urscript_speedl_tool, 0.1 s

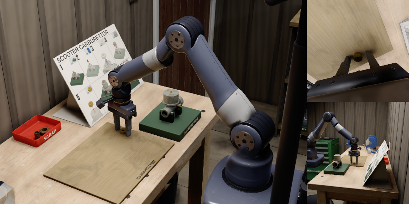R -117 992 1521, 1 100 0, -71 1 70, 49. Base. Camera 1017, 0 50 87, 100 0 0

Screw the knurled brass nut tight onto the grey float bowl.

speedl(in_tool([0.000, 0.000, 0.000, 0.00, 0.00, 0.00]), a=5)
rq_move(203)
set_base([0.000, 0.000, 0.00])
